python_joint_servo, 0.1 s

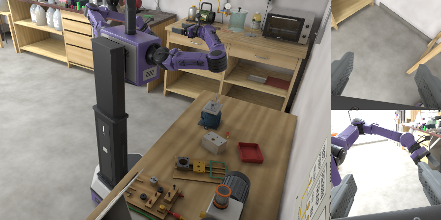R joints 137 77 58 128 20 -54 111, 369 -84 477, -8 99 -7, 99 9 8, 94. L joints 155 69 17 113 119 32 -36, 563 281 271, 57 -51 -65, -66 -75 1, 94. Torso joints 785. Base. Camera -940 -1162 934, 64 56 -53, 68 -73 6
right.servo_j([2.386, 1.345, 1.016, 2.237, 0.350, -0.946, 1.934])
right.gripper.move(0.094)
left.servo_j([2.712, 1.211, 0.292, 1.968, 2.069, 0.550, -0.637])
left.gripper.move(0.094)
torso.move(0.785)
base.move(0.000, 0.000, 0.000)

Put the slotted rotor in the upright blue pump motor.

right.servo_j([2.386, 1.347, 1.015, 2.237, 0.349, -0.947, 1.935])
left.servo_j([2.712, 1.209, 0.292, 1.969, 2.069, 0.548, -0.634])
base.move(0.000, 0.000, -0.009)
